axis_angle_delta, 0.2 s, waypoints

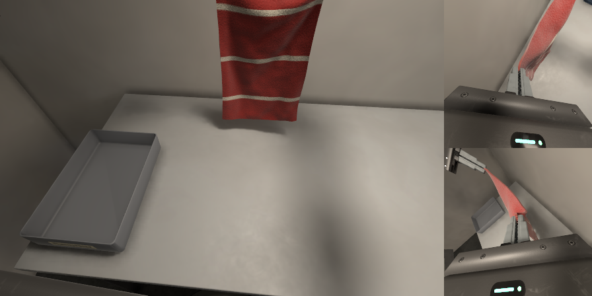R 755 -131 512, 19 78 -60, 90 -38 -21, 3. L 753 120 514, 46 -47 -76, -88 -36 -30, 3. Base. Head 8 50. Camera 127 11 622, 64 9 -77, 14 -99 0

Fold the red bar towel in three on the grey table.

right position: 0.0 0.0 0.0; rotation: -0.39 -0.89 0.25 0.1; gripper: 0.0
left position: 0.0 0.0 0.0; gripper: 0.5
base: 0.0 0.0 0.0
head: 0.1 0.0
